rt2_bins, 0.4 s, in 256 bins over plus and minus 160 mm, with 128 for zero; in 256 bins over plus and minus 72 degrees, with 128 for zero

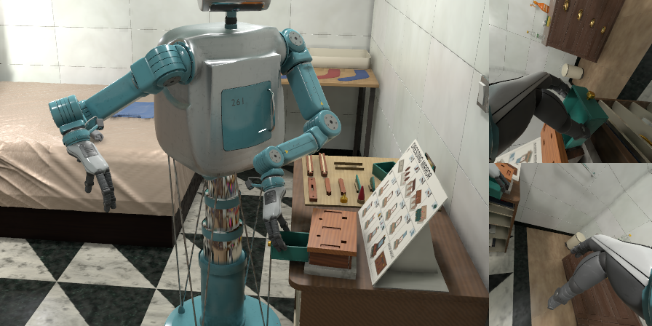R 189 -540 239, -1 1 -100, 100 -1 -1, 96, tips 15 -12 123, 21 106 124, 4 106 125. L 406 -112 63, 35 24 -90, -57 82 0, 81, tips 15 2 125, 21 -94 125, 5 -94 125. Base. Camera 1348 -1089 832, -70 61 -38, 66 75 1

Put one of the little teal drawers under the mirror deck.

0 128 128 128 128 128 128 0 128 128 128 128 128 128 128 128 128 131 134 130 127 130 129 80 128 128 128 128 128 128 128 128 128 128 128 128
